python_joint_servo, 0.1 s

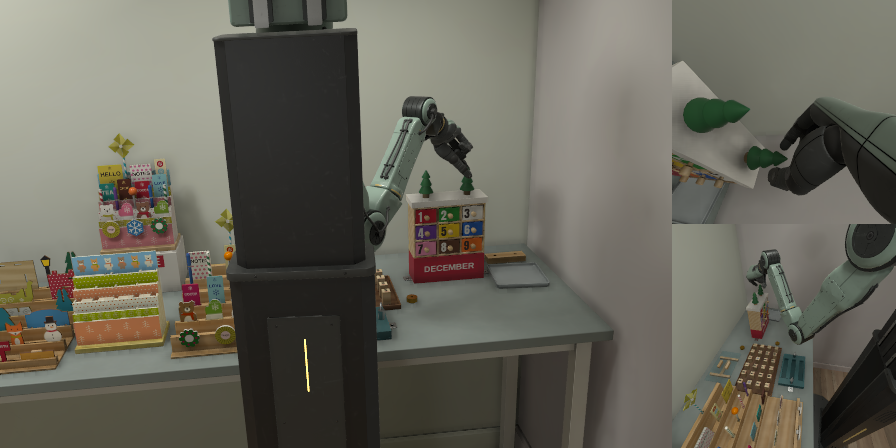R joints 39 20 120 -3 -86 -47, 529 -406 313, -1 -61 -79, 99 -10 6, 19, tips 20 29 149, 20 83 150, 8 52 88, -13 49 79. Torso joints 720. Base. Camera -1219 -98 781, 94 3 -33, 1 -100 -5
arm.servo_j([0.687, 0.342, 2.092, -0.051, -1.501, -0.822])
arm.gripper.move(0.019)
arm.move_thumb(0.020, 0.029, 0.149)
arm.move_index(0.020, 0.083, 0.150)
arm.move_middle(0.008, 0.052, 0.088)
arm.move_ring(-0.013, 0.049, 0.079)
torso.move(0.720)
base.move(0.000, 0.000, 0.000)

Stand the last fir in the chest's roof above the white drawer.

arm.servo_j([0.687, 0.415, 2.126, -0.051, -1.608, -0.827])
arm.gripper.move(0.018)
arm.move_middle(0.007, 0.053, 0.088)
